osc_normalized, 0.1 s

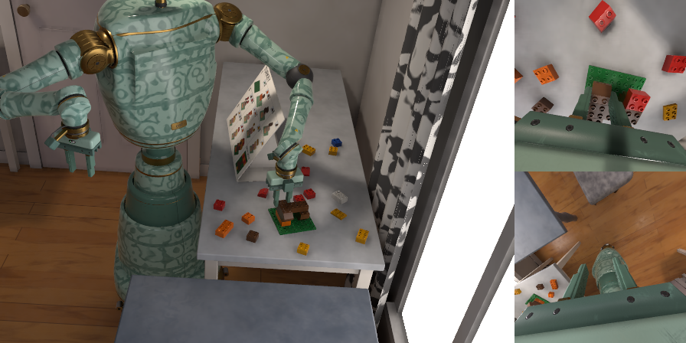R 302 -399 310, 0 0 -100, -81 -59 0, 45. L 490 187 62, 0 1 -100, 36 93 1, 30. Base. Camera 1537 -829 1265, -61 52 -60, 61 79 7

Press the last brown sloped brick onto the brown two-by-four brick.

[0.000, 0.000, 0.000, 0.000, 0.000, 0.000, 0.17, 0.005, -0.002, 0.006, 0.000, 0.000, 0.000, 0.63, 0.000, 0.000, 0.000]
